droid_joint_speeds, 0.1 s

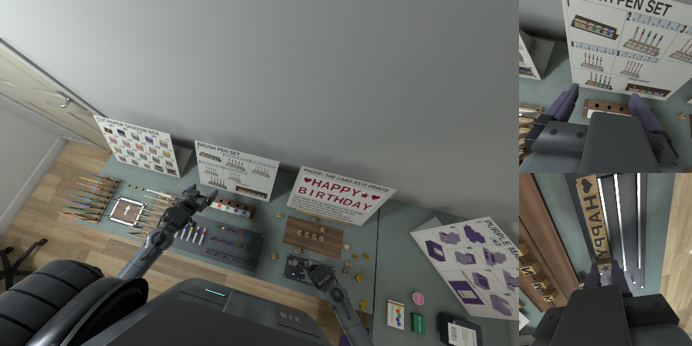R joints -38 32 -23 101 -14 -53 139, 106 -259 46, 0 0 -100, -100 1 0, 23. L joints -46 22 -1 124 1 -35 21, 312 300 229, 67 0 -74, 0 -100 0, 94. Torso joints 781. Base. Camera 210 14 1005, 30 8 -95, 26 -97 0

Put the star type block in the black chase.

[0.00, -0.01, -0.01, -0.03, 0.02, 0.02, -0.02, 0.85, 0.00, 0.00, 0.00, 0.00, 0.00, 0.00, 0.00, 0.00, 0.000, 0.000, 0.000, 0.00]
